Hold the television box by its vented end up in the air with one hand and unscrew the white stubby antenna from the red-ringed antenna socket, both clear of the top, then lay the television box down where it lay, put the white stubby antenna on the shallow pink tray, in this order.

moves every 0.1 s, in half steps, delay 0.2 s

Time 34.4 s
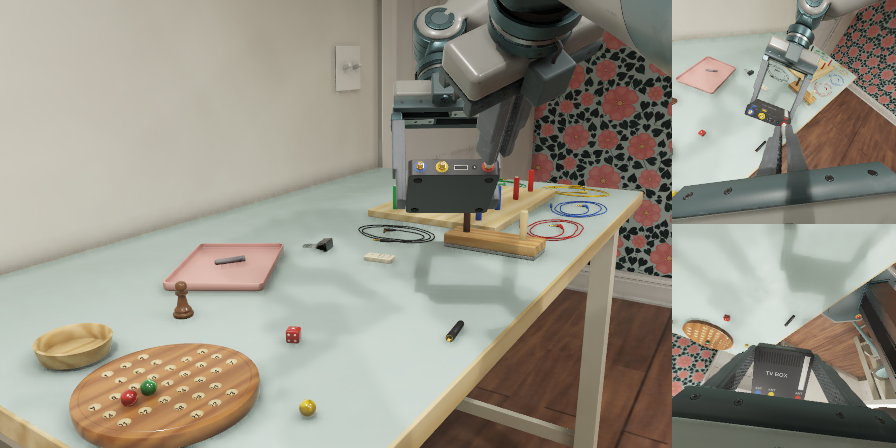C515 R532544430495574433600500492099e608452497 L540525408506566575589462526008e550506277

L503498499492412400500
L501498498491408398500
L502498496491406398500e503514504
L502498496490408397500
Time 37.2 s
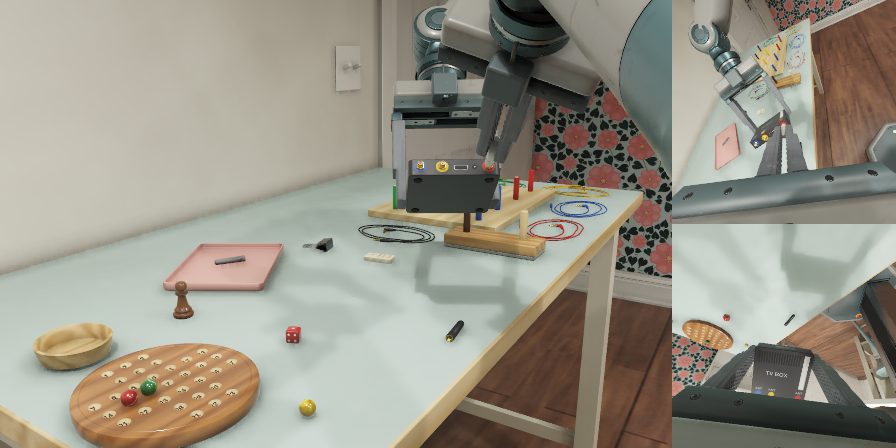C515 R532544429495574433600500492099e608453497 L540524407506566575594521474008e555523285

hold
hold
L503496495500500500500
hold
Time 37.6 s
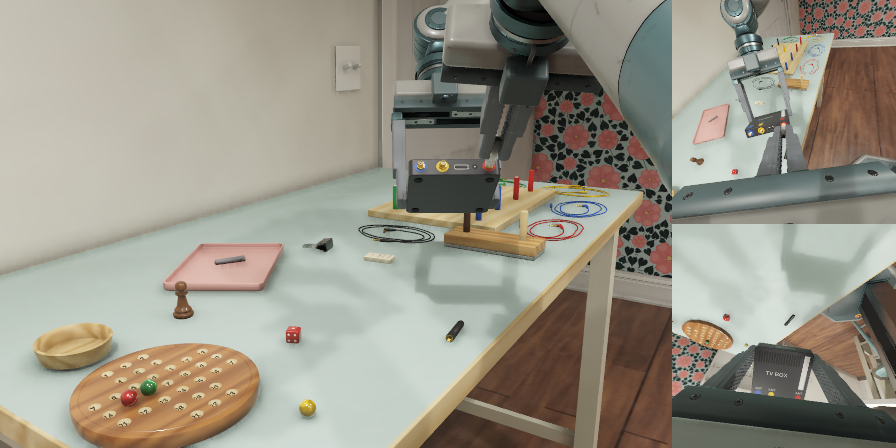C515 R532544429495574433600500492099e608453496 L540524407506566575598509485008e555523286

hold
L503498499
hold
hold
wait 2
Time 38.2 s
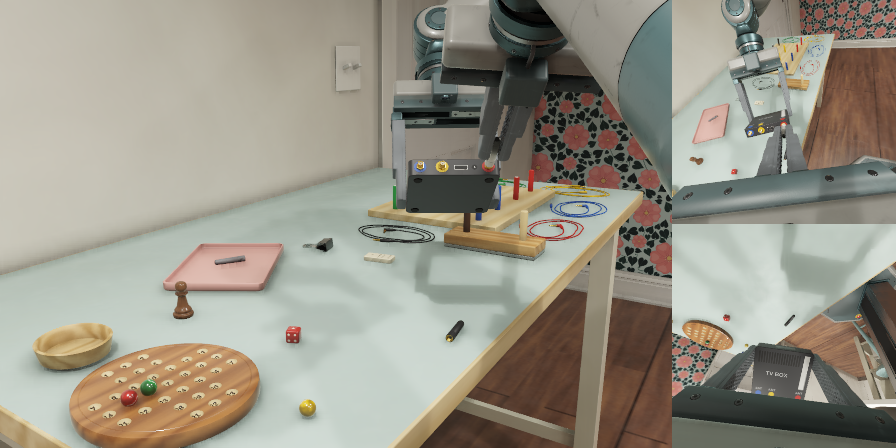C515 R532544430495574433600500492099e608453496 L540524408506565575599508485008e555524286

L504498497500500500500
hold
hold
hold
L503498499500500500512
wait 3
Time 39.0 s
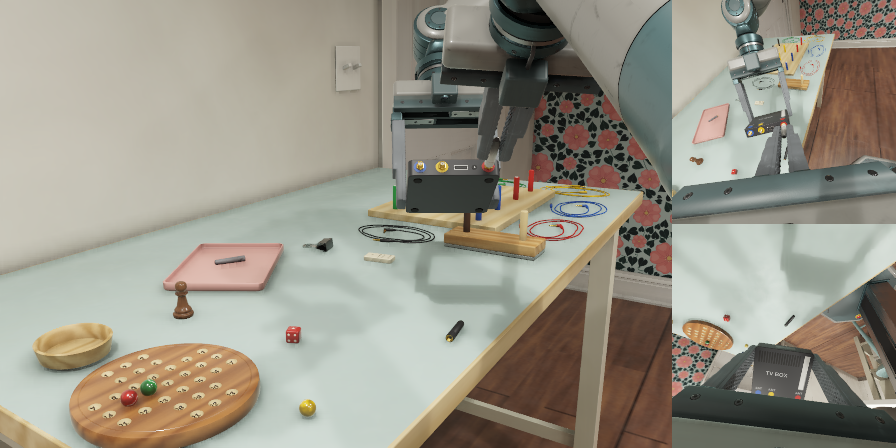C515 R532544430495574433600500492099e608453496 L540525407506565576599508485020e555524286

L504496497500512513500
L505496496501538544500
L503494495505564575500
L503496495506582594500
L504496497507588601500
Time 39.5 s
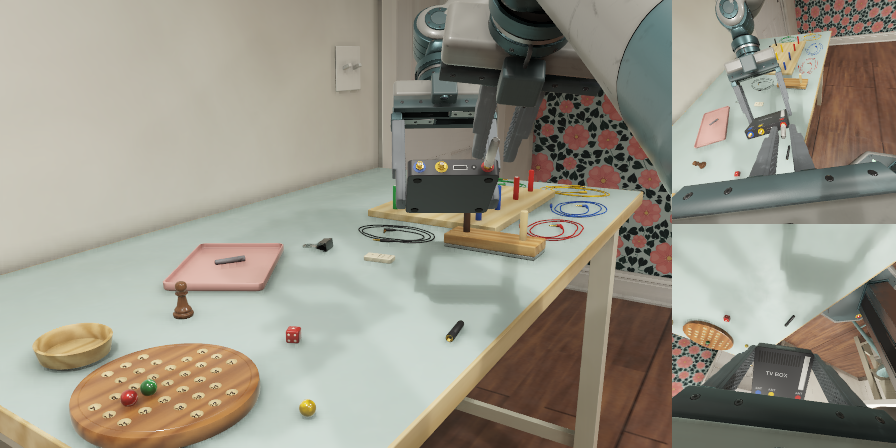C515 R532544430495574433600500492099e608452496 L540524407506566575594521474020e554522285

L505498498509590602500
L503498499509590602500
L503500499509590602500
L503498499508590604500
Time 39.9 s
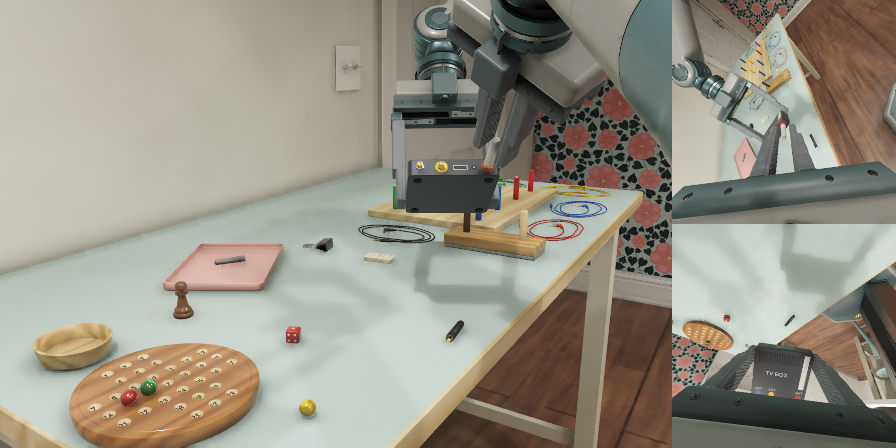C515 R532544430495574433600500492099e608452496 L540524407506566575546565439020e553518282

L504498497508590604500
L504498497508590604500
L503498499508590604500
L503498499508592604500
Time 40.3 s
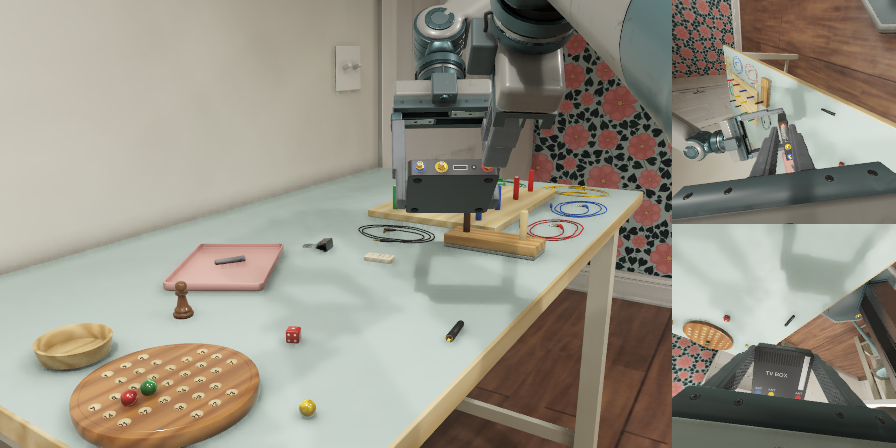C515 R532544430495574433600500492099e608452496 L540524407506566575469573439020e552515281

L503498499508592604500
L503498499509590602500
L503498499509590602500e499496502
L503498499509590602500
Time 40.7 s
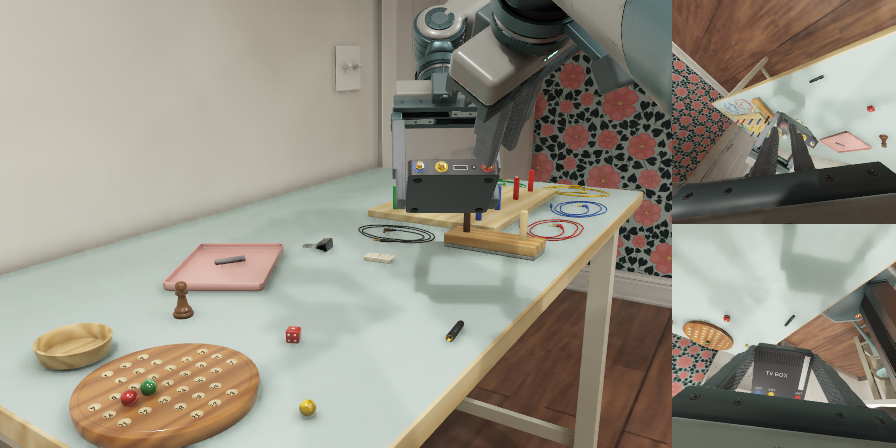C515 R532544430495574433600500492099e608452496 L540524407506566575410537475020e552512279

L503498499508590604500
L503498499508590604500
L504498497508590604500
L504498497505580591500
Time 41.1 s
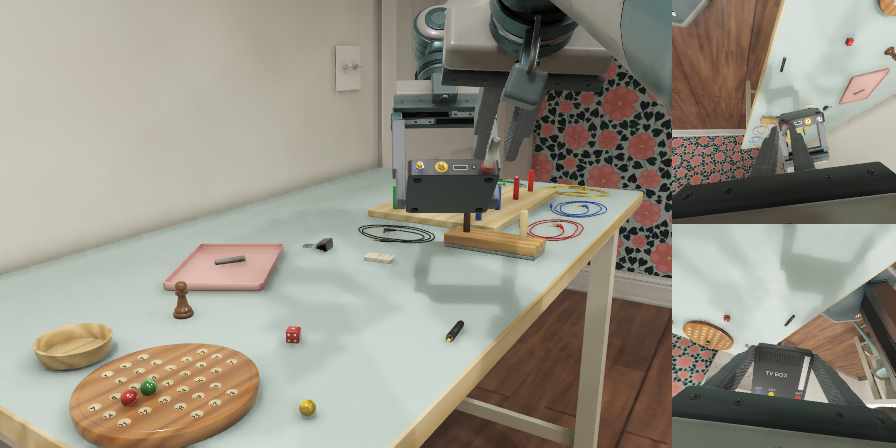C515 R532544430495574433600500492099e608452496 L540524408506566575406479525020e551511279

L504498497504554561500
L503498499
hold
hold
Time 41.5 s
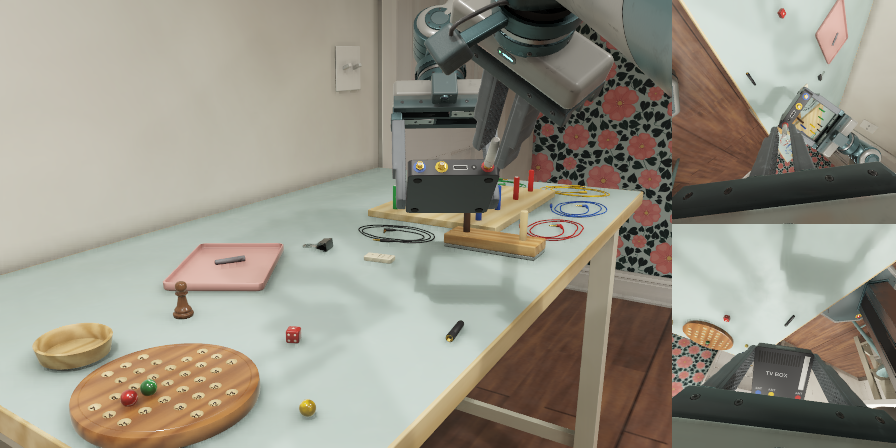C515 R532544430495574433600500492099e608452496 L540525407506566575442441556020e551509278

hold
L504498497500500500480
hold
hold
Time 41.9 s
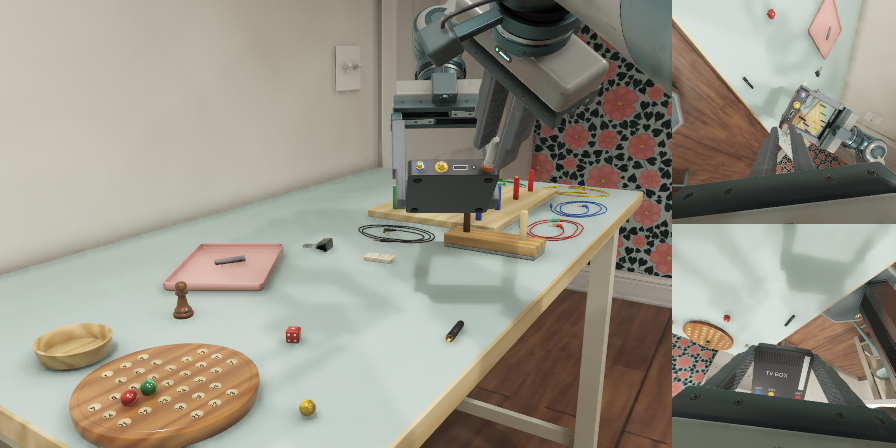C515 R532544430495574433600500492099e608452496 L540525408506566575445440557015e551509278

L504498497
L504498497499498497500
L504498497496478473500
L504498497495450441500
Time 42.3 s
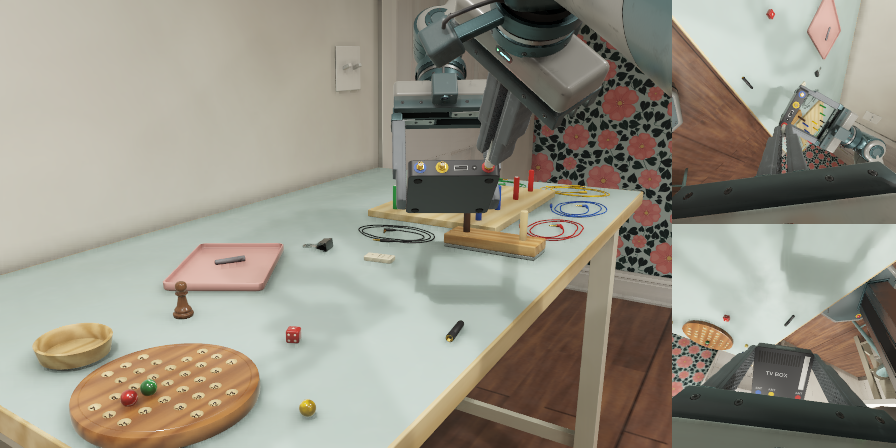C515 R532544430495574433600500492099e608453496 L540524408506565575444439557008e551510278

L504498497492426414500
L504498497491414402500
L504498497491412398500
L504498497491410398500
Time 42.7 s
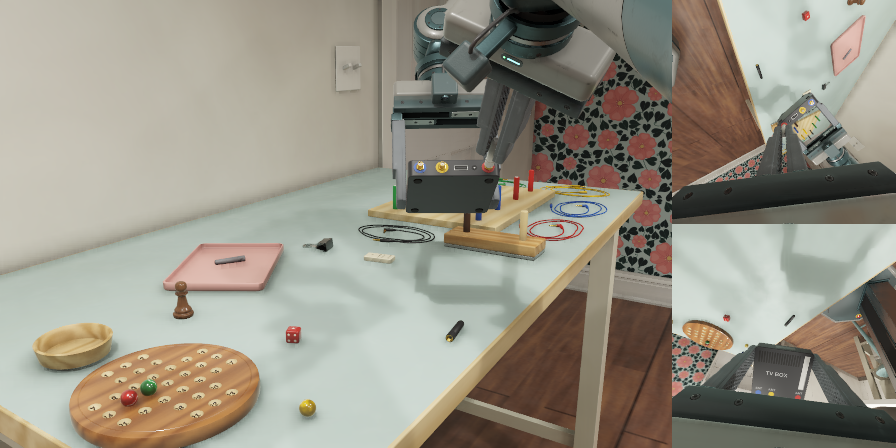C515 R532544430495574433600500492099e608453496 L540524408506566575410471532008e551510279

R503496499500500500500 L504498497492410396500e503516511
L504498497491410398500
L504498497491410398500
L504496497491410398500
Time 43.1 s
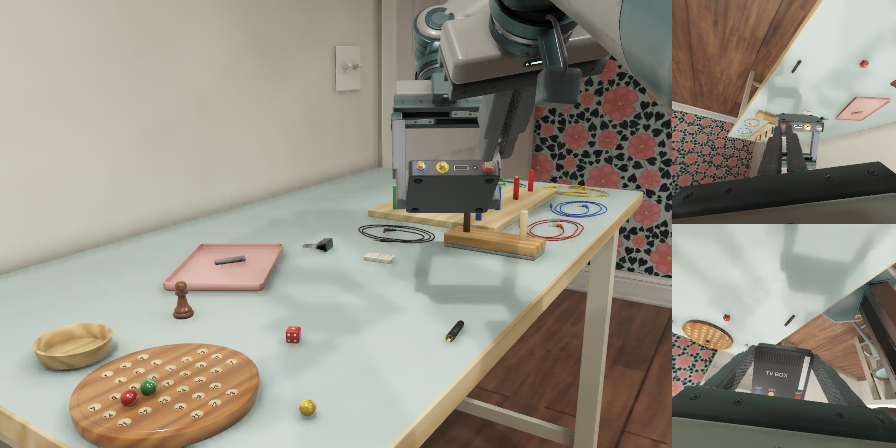C515 R532544430495574433600500493099e608453496 L540525408506566575403522488008e551512279

L504498497491408398500
L502498496491408398500
L502496496491408398500e505518512
L502496496491408398500
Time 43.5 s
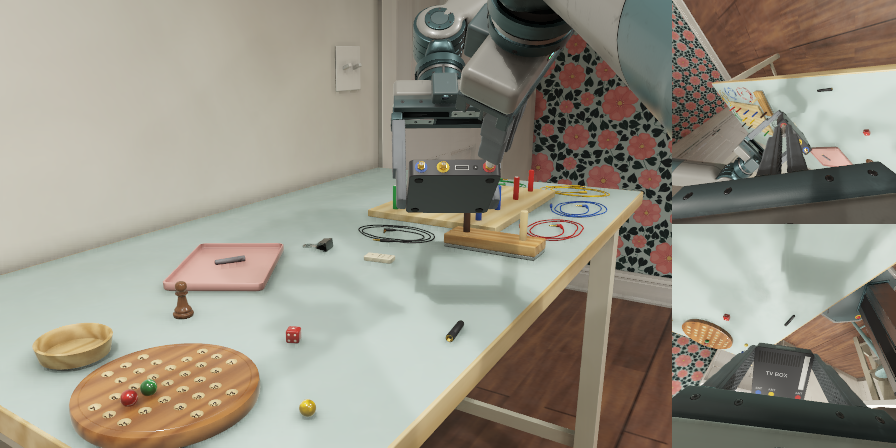C515 R532544430495574433600501493099e608453497 L540524408507565575449567446008e552514281

L505496496490410397500
L505498496490410397500
L505496496491410398500
L504498497491410398500
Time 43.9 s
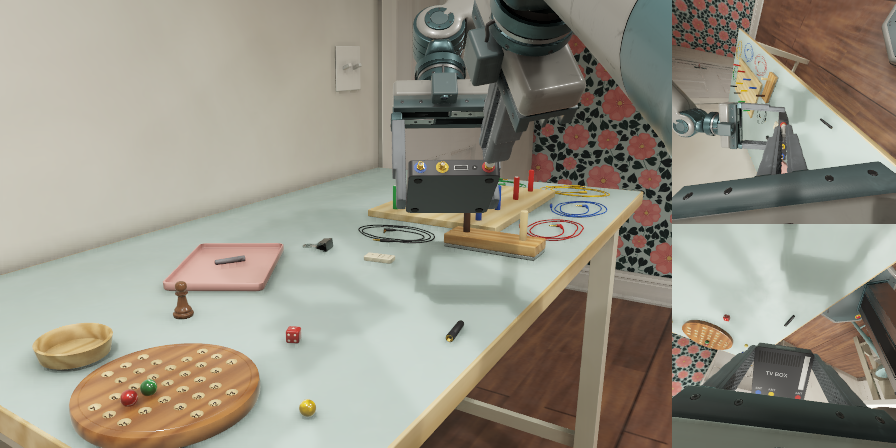C515 R532544430495574433600500493099e608452496 L540524407506566575535569437008e553518282

L502498496492410396500
L501498498493412399500
L503496499495432425500
L504496497497462455500
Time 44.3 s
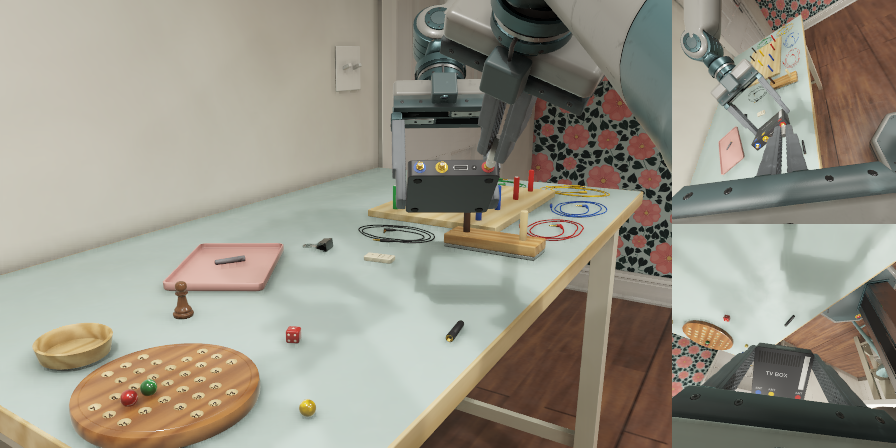C515 R532544430495574433600500492099e608452496 L540524407506566575591527469008e554521284

hold
hold
L503498499
hold
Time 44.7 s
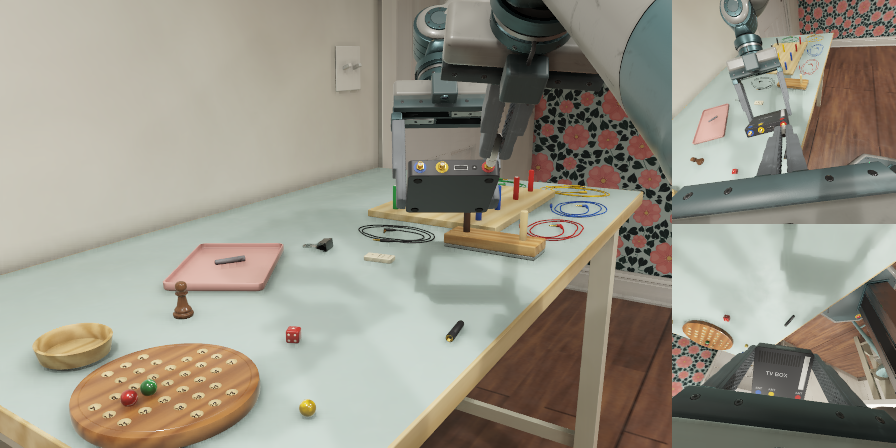C515 R532544430495574433600500492099e608452496 L540524407506566575598508485008e554522285

L503494495
L501486485
R502498501502498501500 L502478476
R498502504503492504500 L502474471
R494506508506484506500 L502478476
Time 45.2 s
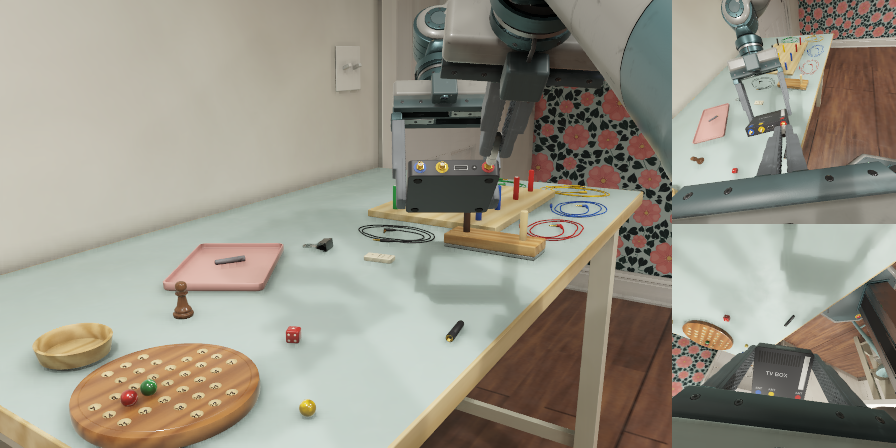C515 R532544430495574433600500492099e608452496 L540522405506566575598508485008e554521283

R489512512511474508500 L501486485
R484516517515468510500 L502492492
R480518521517464514500
R480520521519462515500
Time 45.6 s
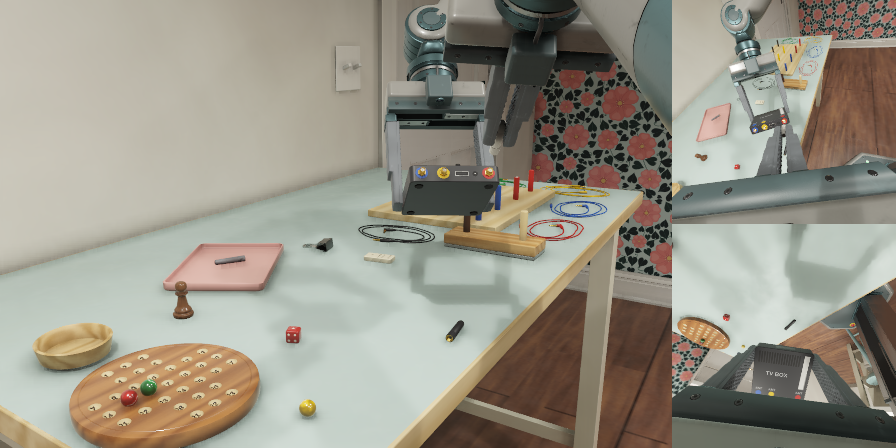C515 R530546432500578437600504505099e604456497 L540520402506566575598508484008e554520281

R479520523519462515500
R479520523519460515500
R477520522519460515500
R477520522519460515500
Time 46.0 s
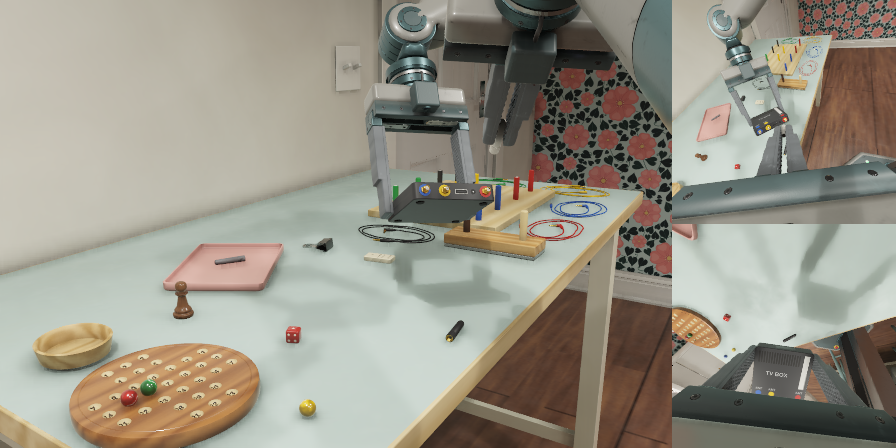C515 R527550436507585447595510528099e598462497 L540520402506566575598508484008e554520281

R479520523519460515500
R479520523519460515500
R476520523519460515500
R476520523519460515500
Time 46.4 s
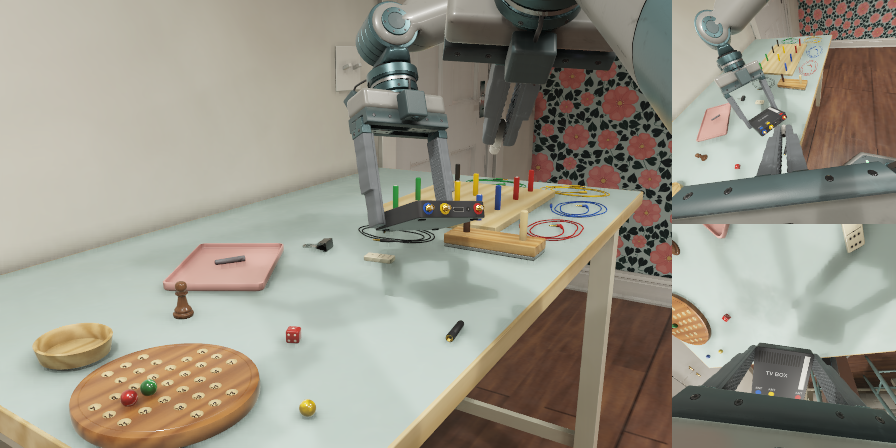C515 R522554440511591459585513551099e593472498 L540520402506566575598508484008e554520281

R476520523519462515500
R475520525519462515500
R473518524519462515500
R473518524519460515500
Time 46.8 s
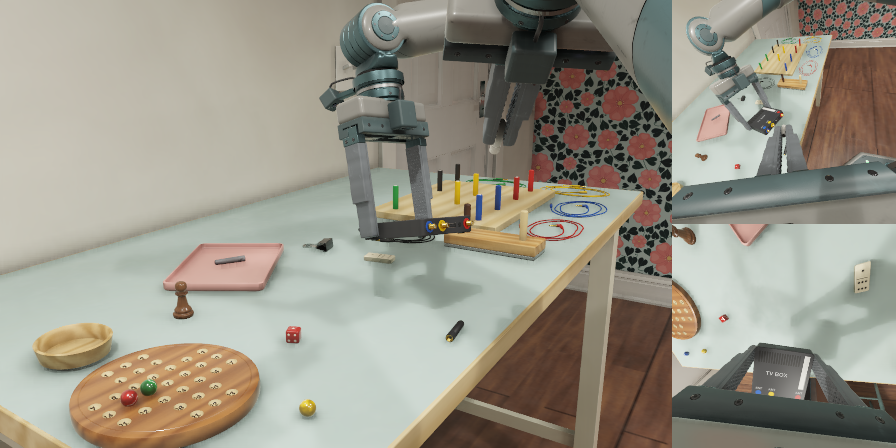C515 R518558444511595472570513571099e588484498 L540520402506566575598508484008e554520281

R474518523520460513500
R474518523520460513500
R474518523520460513500
R474520523519460515500
